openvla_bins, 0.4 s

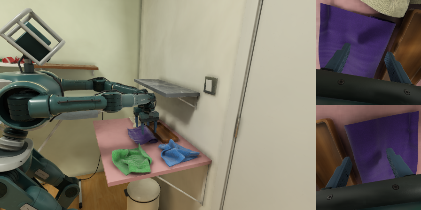R -54 161 1089, -2 96 27, -91 10 -40, 68. L -102 130 1196, -2 96 27, 92 -9 39, 68. Base. Camera 490, 7 -96 -26

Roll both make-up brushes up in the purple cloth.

130 128 129 128 128 129 165 129 128 129 128 128 127 164 128 128 128
